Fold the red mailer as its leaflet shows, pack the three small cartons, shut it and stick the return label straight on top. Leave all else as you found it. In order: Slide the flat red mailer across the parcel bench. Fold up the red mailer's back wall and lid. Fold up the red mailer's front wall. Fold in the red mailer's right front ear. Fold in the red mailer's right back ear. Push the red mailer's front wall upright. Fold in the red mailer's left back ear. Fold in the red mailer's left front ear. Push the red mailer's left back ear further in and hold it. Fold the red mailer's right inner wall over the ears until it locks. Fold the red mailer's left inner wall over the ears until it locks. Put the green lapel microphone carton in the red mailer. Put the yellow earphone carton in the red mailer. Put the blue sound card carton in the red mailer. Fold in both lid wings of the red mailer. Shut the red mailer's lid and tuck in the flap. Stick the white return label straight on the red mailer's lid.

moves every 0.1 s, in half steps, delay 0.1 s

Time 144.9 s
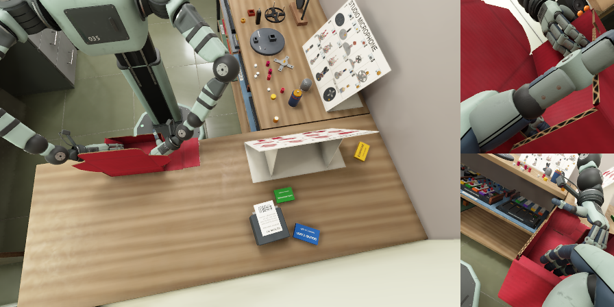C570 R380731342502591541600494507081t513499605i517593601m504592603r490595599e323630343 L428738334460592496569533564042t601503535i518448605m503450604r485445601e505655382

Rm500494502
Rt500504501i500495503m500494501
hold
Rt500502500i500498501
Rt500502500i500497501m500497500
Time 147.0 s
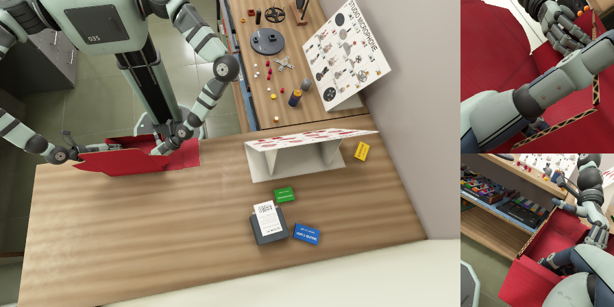C570 R380731342502591541600495507060t513508605i518581607m504580605r490595599e323630343 L428738334460592496569533564042t601503535i518448605m503450604r485445601e505655382

Rt500501499m500497500
Ri500499499
Rt500502499m500496500
Rt499503500i500497499m500494500
Rt500504500i500497500m500493500
Rt500504500i500496500m500493500
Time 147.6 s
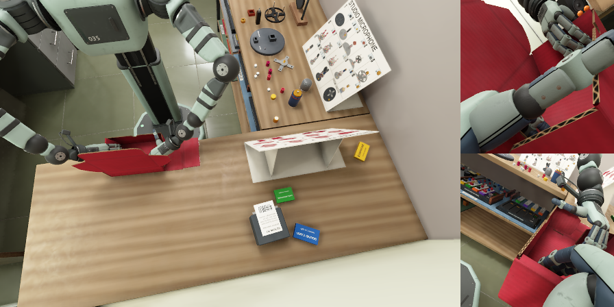C570 R380731342502591541600495507055t513510604i518578606m504578605r490595599e323630343 L428738334460592496569533564042t601503535i518448605m503450604r485445601e505655382

Rt500504500i500496500m500494500
Rm500494500
Rt500503500i500497500
Rt500503499i500497499m500494499
Rt500505499i500496500m500494499
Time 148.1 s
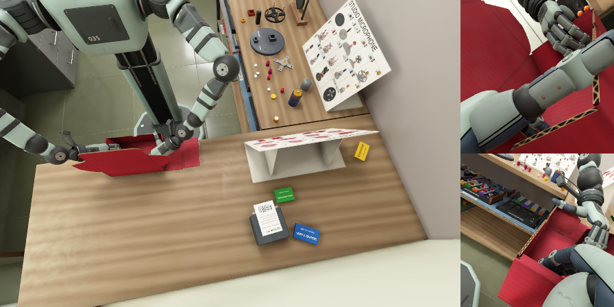C570 R380731342502591541600495507044t513515605i518573606m504572606r490595599e323630343 L428738334460592496569533564042t601503535i518448605m503450604r485445601e505655382

Rt500506499i500496500m500494499
Rt500507499i500495500m500493500
Rt500507499i500495500m500493500
Rt500507498i500494499m500493499
Rt500508498i500494499m500492499
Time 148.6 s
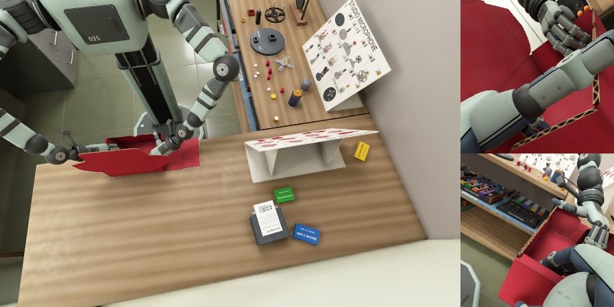C570 R380731342502591541600495507030t513524603i517566605m504567605r490595599e323630343 L428738334460592496569533564042t601503535i518448605m503450604r485445601e505655382

Rt500508498i500494499m500492498r500499500
Rt501507498i500494499m500493498
Rt501507498i500495499m500493498
Rt501508498i500495499m500494499
Rt501508498i500495500m500495500
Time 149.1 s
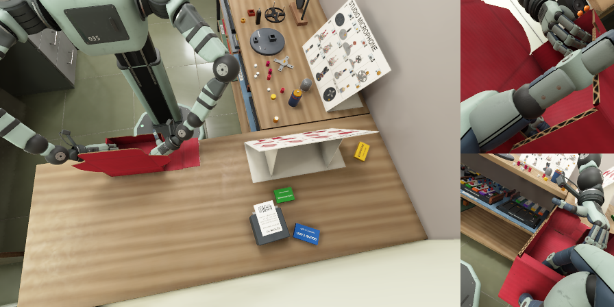C570 R380731342502591541600495507014t514532601i517558604m504559604r490594599e323630343 L428738334460592496569533564042t601503535i518448605m503450604r485445601e505655382

Rt501509497i500495499m500495500
Rt501511496i500494499m500495499
R500500502500500498500t501512495i500493498m500494498
R500500502501500496500t501514494m500494498
R500500502501500494500t501515494i500493498m500494498r500499501
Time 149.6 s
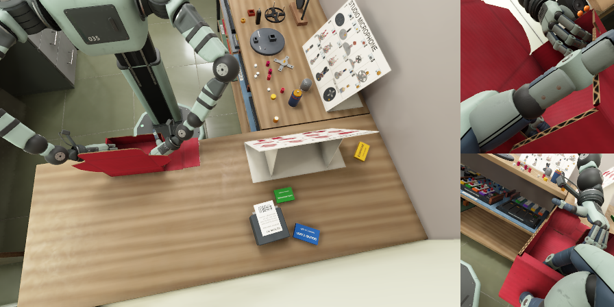C570 R379731342503591541600494507009t513534601i518555604m504556604r490594599e322631343 L428738334460592496569533564042t601503535i518448605m503450604r485445601e505655382

R500498500499500492500t502515493i499492498m500494498
R500498500499500492500t502516493i499492498m500494499
Rt502516492i500491497m500494498r500498501
R504498501500500498500t502517492i500490497m500493498r500497501
Rt502518490i500489496
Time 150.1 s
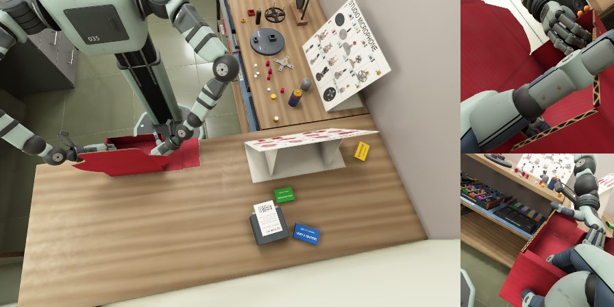C570 R379731342508591541599488507004t514537601i518553604m503553604r490592600e321632344 L428738334460592496569533564042t601503535i518448605m503450604r485445601e505655382

Rt502519490m500492498r500498501
Rt502520489i500489496r500491502
Rm501492497r500492502
Rt502521489i499488496
R502500500r500496501
R502504500500500502500
R502510500499500504500
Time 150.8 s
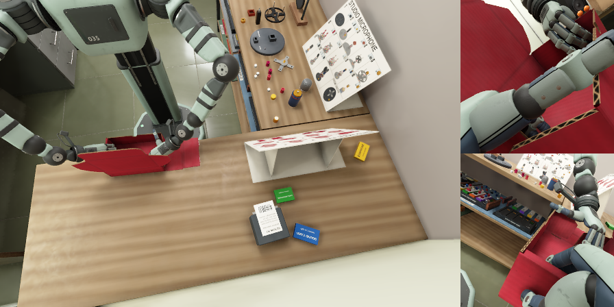C570 R379731342508591541599488507003t514537601i517553604m504553605r490582603e320632344 L428738334460592496569533564042t601503535i518448605m503450604r485445601e505655382

R502516500499500504500
R502520502499500506500
R502524502
R502526502501500506500
R502528502
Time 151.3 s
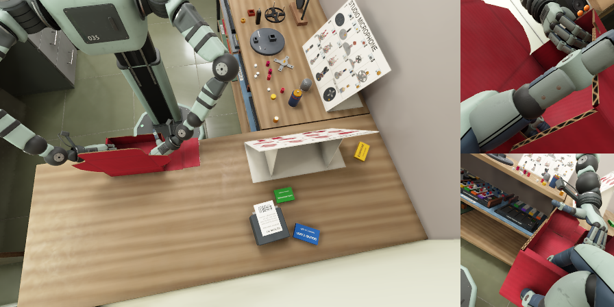C570 R379732342506591541599490508003t515537601i517553604m504553605r490580603e322633343 L428738334461592496569533564042t601503535i518448605m503450604r485445601e505655382

R502528502
R501524504499502504500t500519490m500491497r500499500
hold
hold
R501526504
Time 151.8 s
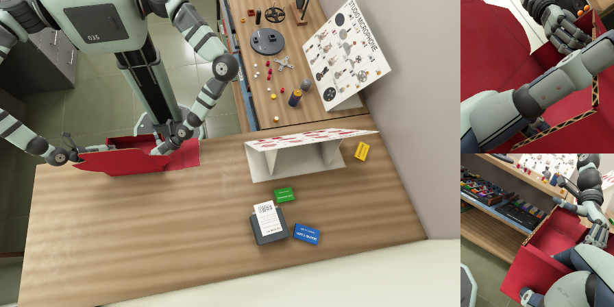C570 R379733342505591540599491508003t517537601i517553604m504553605r490580603e323633343 L428738334460592496569533564042t601503535i518448605m503450604r485445601e505655382

R501528504
R501530504
hold
R501530504
hold
hold
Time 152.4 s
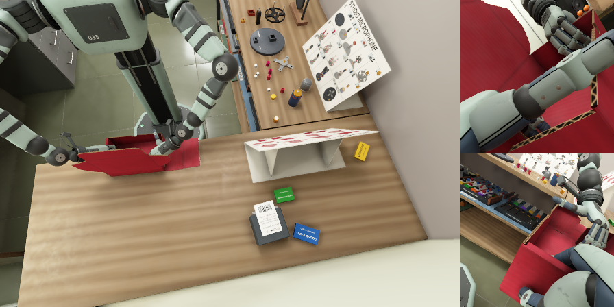C570 R379734342506592539599490508003t517537601i517552604m504552605r490580603e323634343 L428738334460592496569533564042t601503535i518448605m503449605r485445601e505655382

hold
Rt499511495i500494498m500496498
R501528506t500501500i500499500m500499500
Rt500499500i500501500m500501500r500501500
hold
Rt499501499i500502500m500502500r500502500
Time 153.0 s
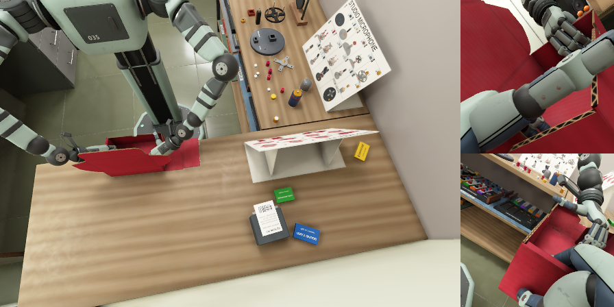C570 R380734342506592538599490508006t518534602i517553604m504553605r490580603e323634343 L428738334460592496569533564042t601503535i518448605m503449605r485445601e505655382

Rt499501499i500502500m500502500r500502500
Rt499497500i500505500m500506500r500505500
R497522508t496486502i500510501m500509500r500510498
Rt495478502i500513501m500512500r500512496
Rt496478502i500514501m499512501r500510495
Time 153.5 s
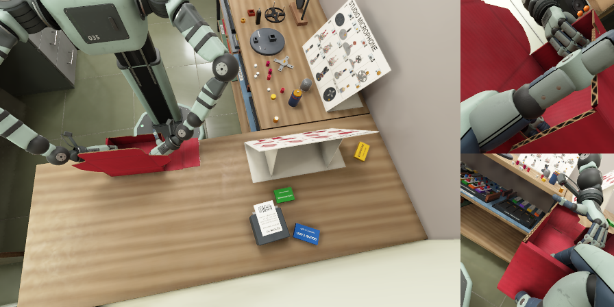C570 R380734341507593537599490507017t517529602i517558604m504559605r490586603e322634343 L428738334460592496569533564042t601503535i518448605m503449605r485445601e505655382

Rt498487501r500508495
Ri500504500r500505497
Ri501500500r500502499
Rr500499501
Ri500499500r500498502
Rr500498502
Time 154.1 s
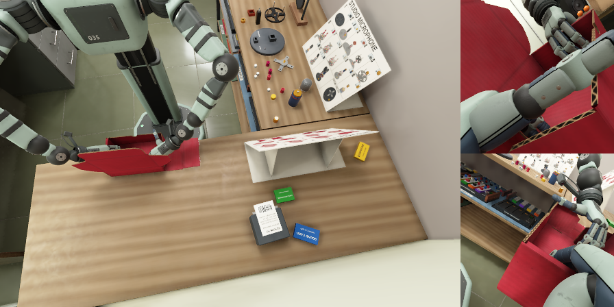C570 R380734341507593537599490507050t513508605i518571605m503570606r490596599e322634343 L428738334460592496569533564042t601503535i518448605m503449605r485445601e505655382

R495520507r500497502
hold
R497518508r500497502
Rr500497501
R497514508r500497502
R497508508r500497501
R497502506r499497501
